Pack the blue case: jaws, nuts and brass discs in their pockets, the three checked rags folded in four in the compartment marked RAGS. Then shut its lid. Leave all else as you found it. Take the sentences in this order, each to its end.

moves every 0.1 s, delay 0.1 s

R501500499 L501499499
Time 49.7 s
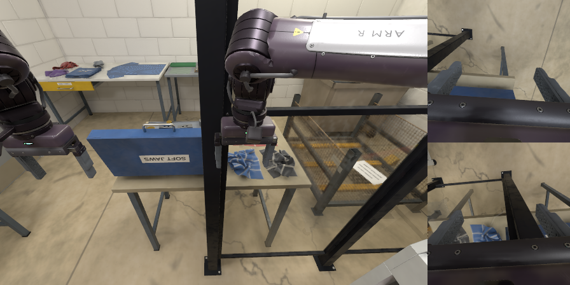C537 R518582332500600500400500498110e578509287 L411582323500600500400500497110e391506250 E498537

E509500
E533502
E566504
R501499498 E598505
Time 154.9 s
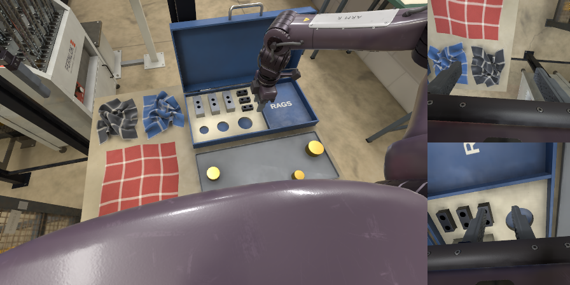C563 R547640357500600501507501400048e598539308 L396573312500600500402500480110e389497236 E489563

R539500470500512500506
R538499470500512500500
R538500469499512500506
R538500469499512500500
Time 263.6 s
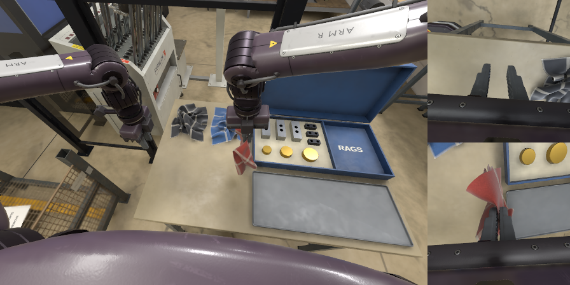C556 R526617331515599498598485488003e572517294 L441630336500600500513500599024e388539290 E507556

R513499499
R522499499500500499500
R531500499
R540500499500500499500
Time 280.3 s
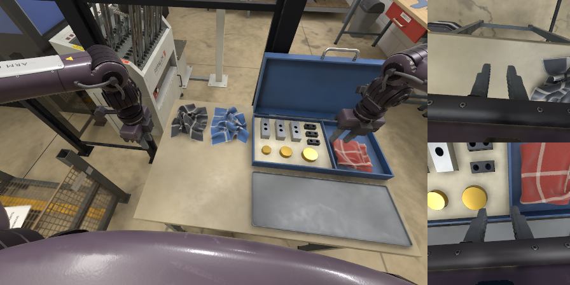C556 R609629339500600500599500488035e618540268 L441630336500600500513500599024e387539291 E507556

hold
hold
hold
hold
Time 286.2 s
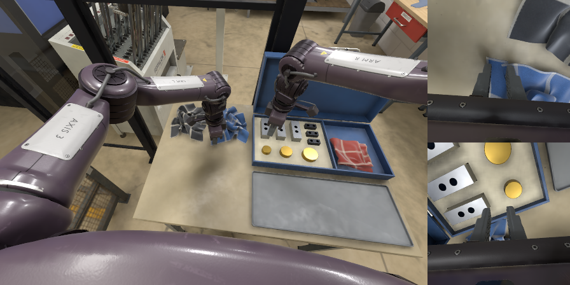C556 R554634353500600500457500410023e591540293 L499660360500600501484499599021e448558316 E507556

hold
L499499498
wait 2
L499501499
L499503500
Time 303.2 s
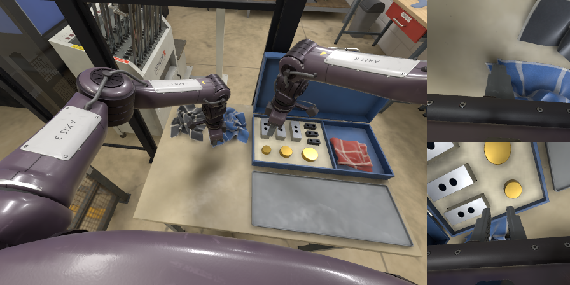C556 R554634353500600500457500410023e591540293 L500661357500600500483500599000e446560316 E507556

L499494497
L500493495500500500533
L500495492499500500500
L500497491498500500500
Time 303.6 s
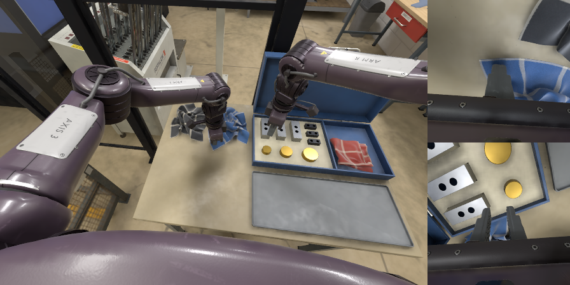C556 R554634353500600500457500410023e591540293 L500659355500600499483501599007e445559316 E507556

L501500492497500499500
L501501494
L500500496
L499499498
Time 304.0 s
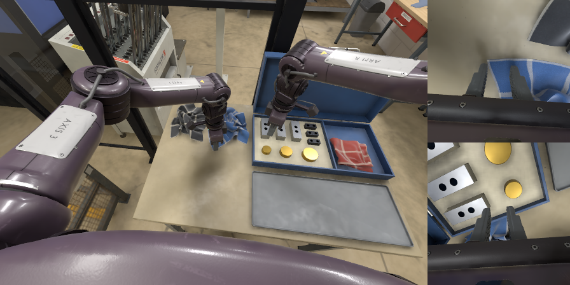C556 R554634353500600500457500410023e591540293 L500659353501600497483504599033e444559316 E507556

hold
hold
L499500499
L499501499501500501500
L499502498502500501500
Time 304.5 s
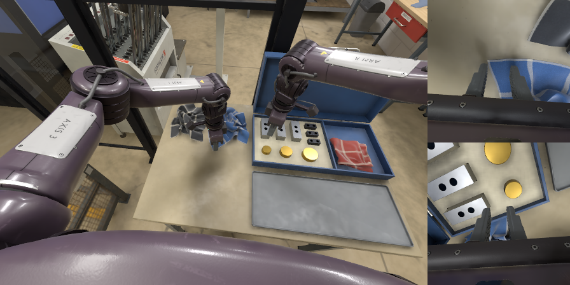C556 R554634353500600500457500410023e591540293 L500660353501600497483503599033e445559316 E507556

L500502498503500501500
L500502498504500501500
L499502498
L499501499502500500500
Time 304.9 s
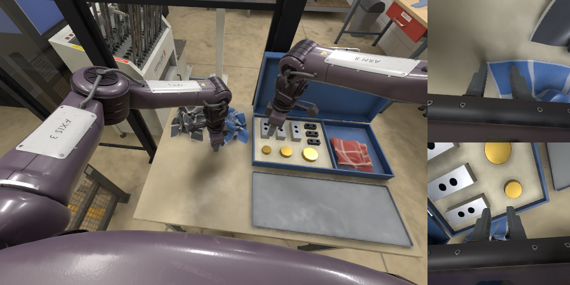C556 R554634353500600500457500410023e591540293 L500661353499600502483498599033e444559316 E507556

hold
L499500499
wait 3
L499500499
L499501499
L499502498
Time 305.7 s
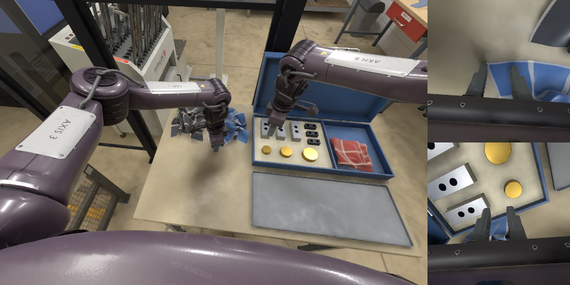C556 R554634353500600500457500410023e591540293 L500661353500600503483497599033e444560316 E507556

hold
L499502499
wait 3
L499503498501500500495
hold
L499502499
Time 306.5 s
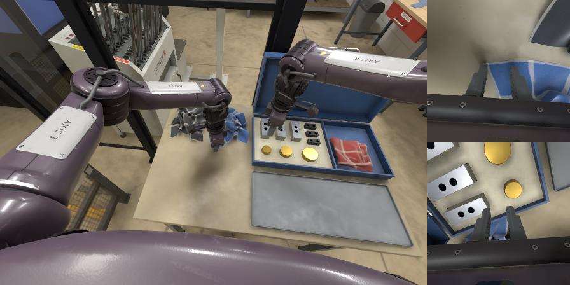C556 R554634353500600500457500410023e591540293 L500661353500600503483497599033e444560316 E507556

hold
hold
hold
L499502499500500500495
L499501500
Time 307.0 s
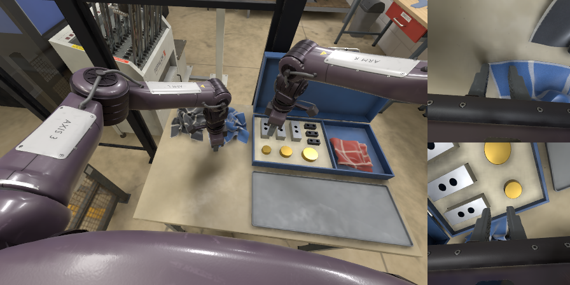C556 R554634353500600500457500410023e591540293 L500661353499600503483497599024e444560316 E507556

L499502501500500500495
L498502502
L498501502501500500495
L498502502
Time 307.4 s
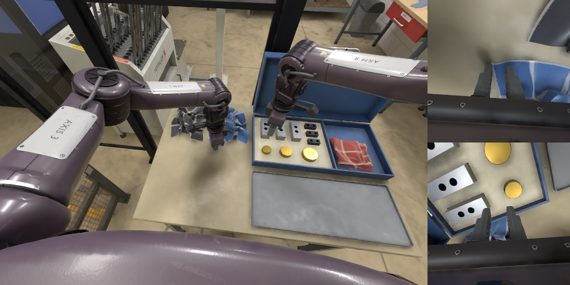C556 R554634353500600500457500410023e591540293 L500661354499600503483497599014e444560316 E507556

L498502501500500500496
L499501501
L499502502500500500497
L498502502
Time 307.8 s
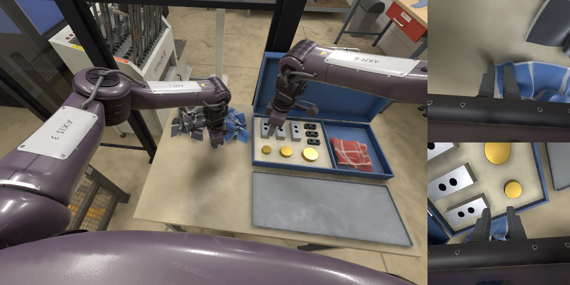C556 R554634353500600500457500410023e591540293 L500661355499600503483497599006e445560316 E507556

L498502501500500500495
L498503501
L499503501
L498503501
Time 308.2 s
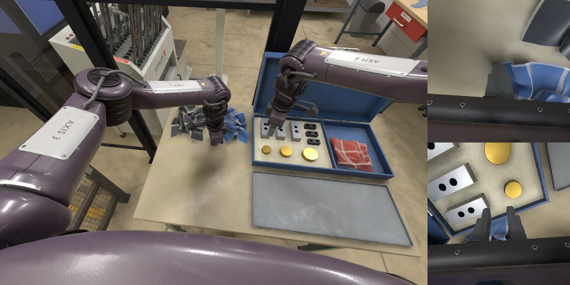C556 R554634353500600500457500410023e591540293 L500661357500600503483497599000e445560316 E507556

hold
hold
L498501499
L498499499
L499495499499500500500
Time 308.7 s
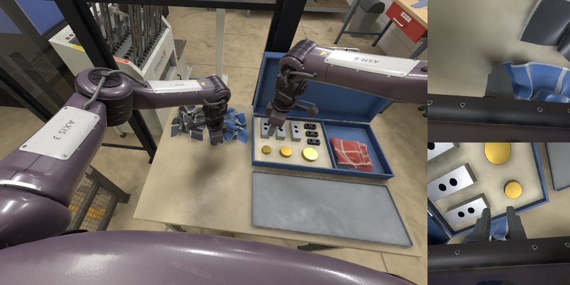C556 R554634353500600500457500410023e591540293 L500661357499600503483497599000e445560316 E507556

L499491499499500500514
L499488501499500500510
L499487504499500500523
L499488506
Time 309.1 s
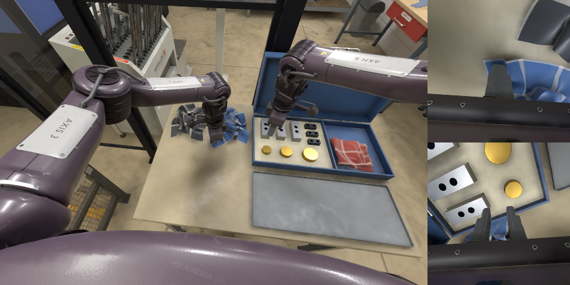C556 R554634353500600500457500410023e591540293 L499658358499600501483499599007e446558316 E507556

L498491506500500500517
L498493506
L498494505500500500507
L498495503
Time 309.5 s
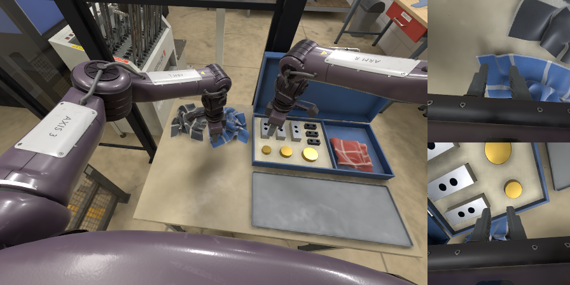C556 R554634353500600500457500410023e591540293 L499654361499600501483499599034e447556316 E507556

hold
L499498499
hold
hold
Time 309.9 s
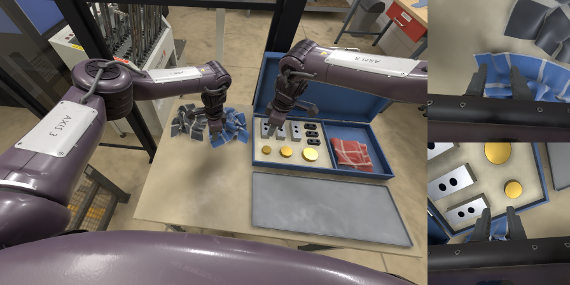C556 R554634353500600500457500410023e591540293 L499653362499600501483499599034e447556316 E507556

hold
L499501498500499500500
L499502497500497499503
L499503496500494499500
L499505496500491500497
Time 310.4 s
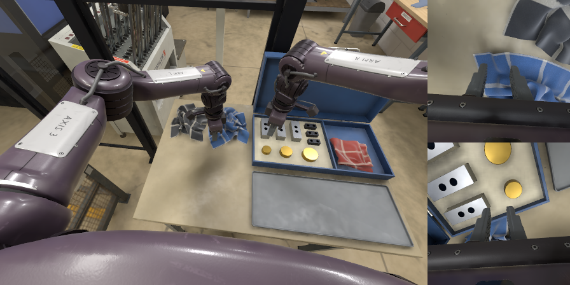C556 R553634353500600500457500410023e591540293 L499654361500600500480500598034e446557316 E507556

L499507496500490500500
L499509496500491500500
L499509497500494500500
L500508498
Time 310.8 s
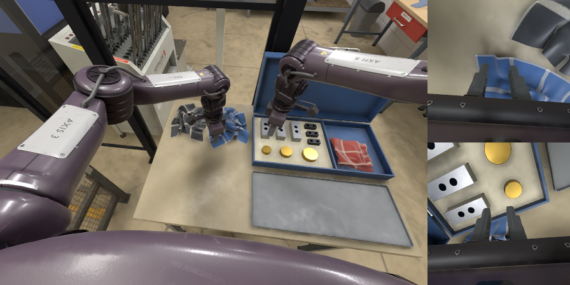C556 R554634353500600500457500410023e591540293 L499658360500600500467500594031e446560316 E507556

L499507498
L499506498
L499503499
L499502499
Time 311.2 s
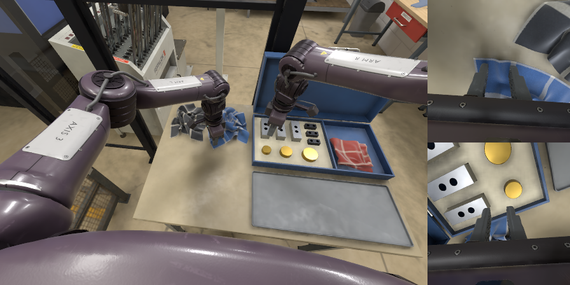C556 R554634353500600500457500410023e591540293 L499661360500600500466500594031e447562315 E507556

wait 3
L499500498
L499501498
L499502499
hold
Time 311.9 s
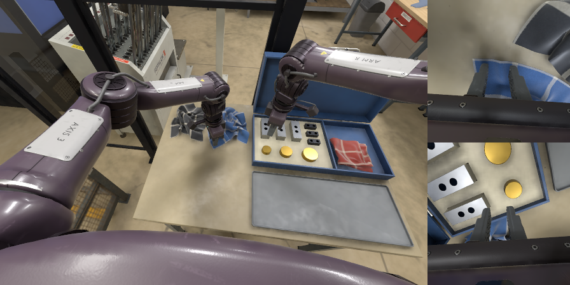C556 R554634353500600500457500410023e591540293 L499661360500600500466500594031e447562315 E507556

L499502498
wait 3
L499502498500500500490
L499502498500500500490
L499502498500500500490
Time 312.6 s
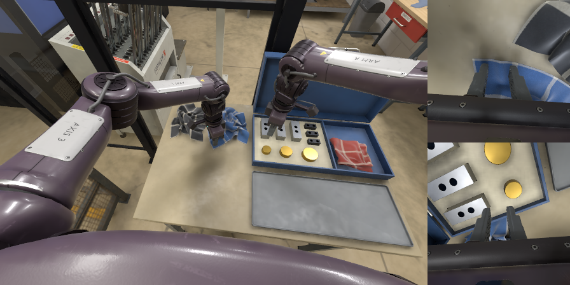C556 R554634353500600500457500410023e591540293 L499661361500600500466500594031e447562316 E507556

hold
L499502498500500500490
L499502498500500500490
L499502498500500500490
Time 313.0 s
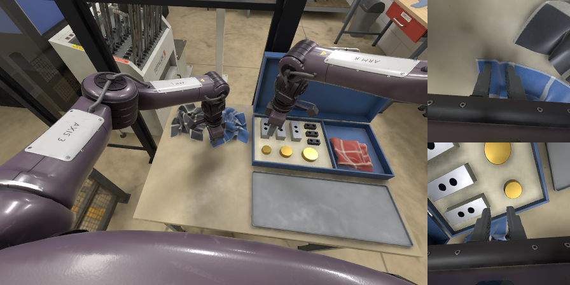C556 R554634353500600500457500410023e591540293 L499661361500600500466500594021e448562316 E507556

L499502498500500500490
L499502498500500500492
L499502498500500500494
L499502498500500500494
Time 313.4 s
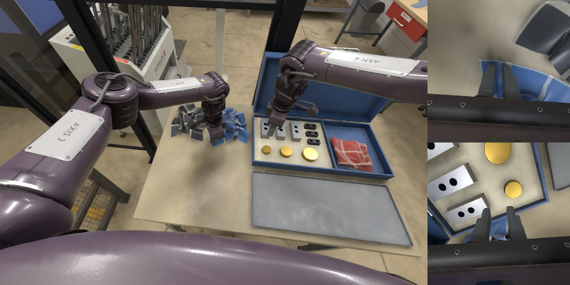C556 R554634353500600500457500410023e591540293 L499661361500600500466500594011e448562316 E507556

L499502498500500500494
hold
hold
hold
hold
L499501498
hold
L499502498
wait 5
L499501498
hold
L499502498
hold
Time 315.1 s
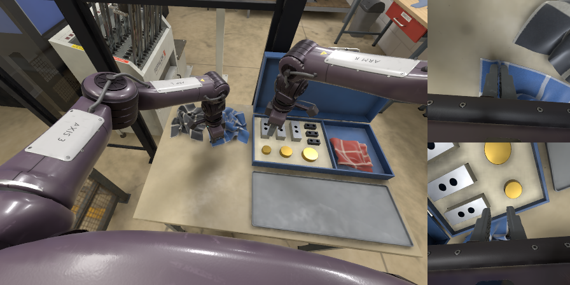C556 R554634353500600500457500410023e591540293 L499661361500600500466500594003e448562315 E507556

hold
hold
hold
hold
hold
L499501498
hold
L499502498
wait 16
R498499500500500500504 L499500498500502498500
R495500502500500500506 L499499498500503497500
R492501504 L498496499499504496500
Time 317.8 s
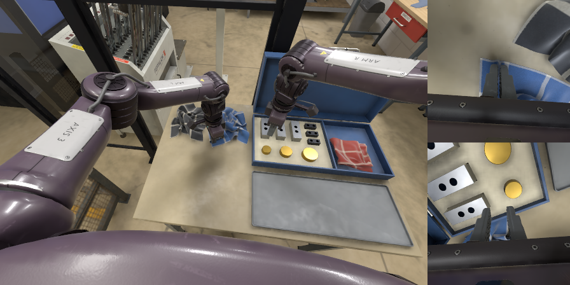C556 R553634353500600500457500410023e590540294 L499661360502600500467501595003e446562316 E507556

R489503505501500500509 L497493499499506494500
R485506506 L497491499500509492500
R482510507500500499500 L496490499501511492500
R481512508 L496490499501512492500
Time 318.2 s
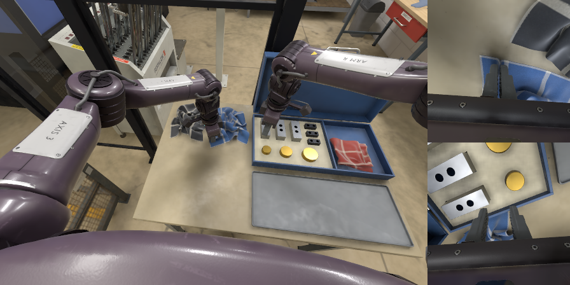C556 R548637356500600500457500410032e583543297 L498659360511599499478504598003e437560315 E507556

R481514508 L496492499501512493500
R482515508 L496492499502512493500
R482515507 L497492499502511493500
R484513506 L497493499501510494500
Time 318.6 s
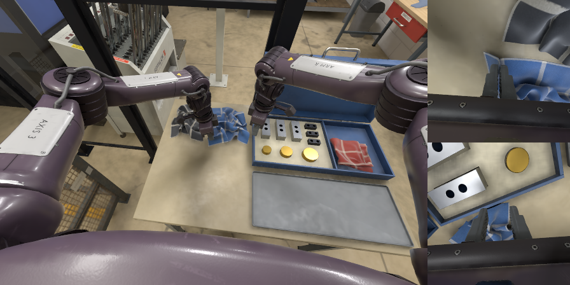C556 R540643360501600500457500410032e574548300 L496655360521598498497503600003e430558314 E507556

R486511505 L497493499501509495500
R489509504 L498494498501507496500
R492507502 L498495499501505497500
R494505501 L499497499501504498500
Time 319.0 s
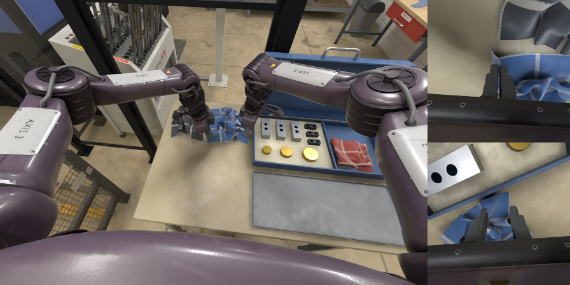C556 R534648363501600500457500410032e567552302 L496653360528596496509501600003e426557314 E507556

R496503500 L499498498500503499500
hold
L500499499
hold
